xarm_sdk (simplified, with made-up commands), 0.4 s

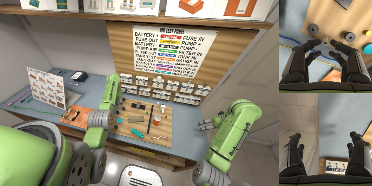R 447 -369 149, 11 -5 -99, -8 99 -6, 126, tips 18 -74 147, 18 74 147, -18 74 147, -18 -74 147. L 576 313 56, -1 0 -100, -88 -47 0, 23, tips 18 20 146, 18 -20 146, -18 -19 146, -18 18 145. Base. Camera 111 18 746, 65 15 -74, 23 -97 0
right.set_servo_cartesian([447.0, -369.0, 148.9, -176.4, 5.8, -175.1])
right.set_gripper_position(850)
right.move_thumb(18.4, -73.9, 146.7)
right.move_index(18.4, 73.7, 146.7)
right.move_middle(-18.4, 73.7, 146.7)
right.move_ring(-18.4, -73.7, 146.7)
left.set_servo_cartesian([575.5, 313.3, 55.7, 179.7, 0.1, -62.2])
left.set_gripper_position(156)
left.move_thumb(18.4, 19.5, 145.6)
left.move_index(18.4, -19.6, 145.7)
left.move_middle(-18.4, -19.5, 145.6)
left.move_ring(-18.4, 17.7, 145.5)
base.move(0.0, 0.0, 0.0)

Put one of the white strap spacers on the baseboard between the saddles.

right.set_servo_cartesian([446.8, -369.1, 149.0, -176.4, 5.8, -175.1])
right.move_index(18.4, 73.6, 146.7)
right.move_middle(-18.4, 73.6, 146.7)
right.move_ring(-18.4, -73.6, 146.7)
left.set_servo_cartesian([575.8, 313.6, 51.5, 180.0, 0.0, -62.2])
left.set_gripper_position(144)
left.move_thumb(18.3, 16.7, 146.4)
left.move_index(18.4, -17.3, 146.3)
left.move_middle(-18.4, -17.4, 146.1)
left.move_ring(-18.4, 16.3, 146.5)
base.move(-0.1, 0.1, 0.0)
